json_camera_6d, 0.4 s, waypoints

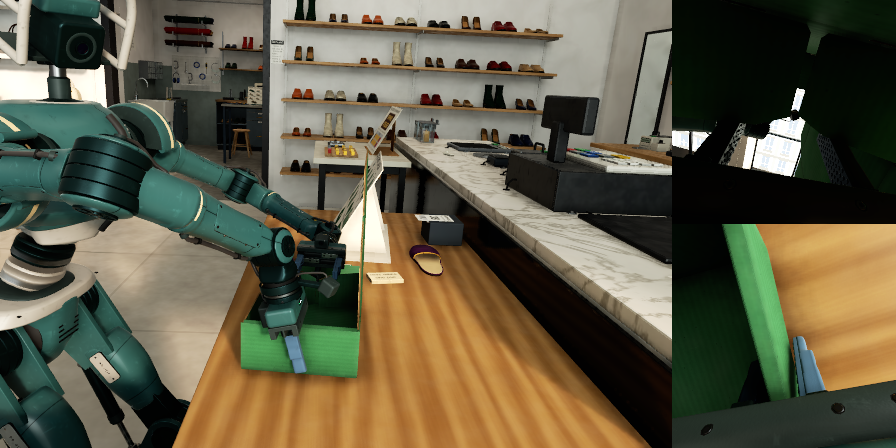R -60 234 886, 21 94 25, -8 27 -96, 20. L -43 104 1120, -10 33 -94, 99 8 -8, 72. Base. Camera 484, 5 -96 -26
{"right": {"position": [-0.060, 0.234, 0.886], "rotation": [0.974, -0.180, -0.137, -0.085, 0.274, -0.958], "gripper": 0.020}, "left": {"position": [-0.043, 0.104, 1.120], "rotation": [-0.045, 0.939, 0.340, 0.994, 0.076, -0.079], "gripper": 0.072}, "base": [0.000, 0.000, 0.000]}

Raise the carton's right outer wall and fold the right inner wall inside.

{"right": {"position": [-0.059, 0.225, 0.883], "rotation": [0.973, -0.182, -0.145, -0.093, 0.265, -0.960], "gripper": 0.020}, "left": {"position": [-0.043, 0.115, 1.124], "rotation": [-0.047, 0.934, 0.354, 0.994, 0.080, -0.077], "gripper": 0.073}, "base": [0.000, 0.000, 0.000]}
